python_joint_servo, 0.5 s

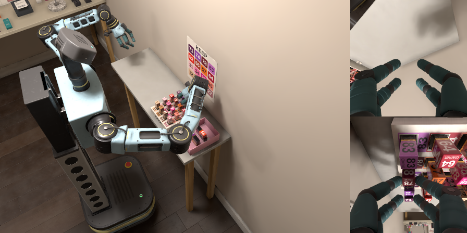R joints 80 27 -82 81 103 -71 -138, 513 -1 87, -8 49 -87, -99 -14 1, 18, tips 19 -17 131, 19 18 131, -19 16 131, -19 -17 131. L joints 89 114 -76 122 107 -74 -110, 375 430 188, 41 -23 -88, 48 88 0, 26, tips 19 21 131, 19 -21 131, -19 -21 131, -19 21 131. Torso joints 587. Base. Camera 76 -933 1228, 23 58 -78, 91 -42 -4
right.servo_j([1.399, 0.478, -1.439, 1.419, 1.799, -1.237, -2.407])
right.gripper.move(0.018)
right.move_thumb(0.019, -0.017, 0.131)
right.move_index(0.019, 0.018, 0.131)
right.move_middle(-0.019, 0.016, 0.131)
right.move_ring(-0.019, -0.017, 0.131)
left.servo_j([1.546, 1.996, -1.324, 2.137, 1.867, -1.291, -1.928])
left.gripper.move(0.026)
left.move_thumb(0.019, 0.021, 0.131)
left.move_index(0.019, -0.021, 0.131)
left.move_middle(-0.019, -0.021, 0.131)
left.move_ring(-0.019, 0.021, 0.131)
torso.move(0.587)
base.move(0.000, 0.000, 0.000)

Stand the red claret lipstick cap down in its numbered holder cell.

right.servo_j([1.399, 0.479, -1.439, 1.420, 1.798, -1.237, -2.407])
right.gripper.move(0.023)
right.move_thumb(0.018, -0.020, 0.131)
right.move_index(0.019, 0.020, 0.131)
right.move_middle(-0.019, 0.019, 0.131)
right.move_ring(-0.019, -0.020, 0.131)
left.gripper.move(0.027)
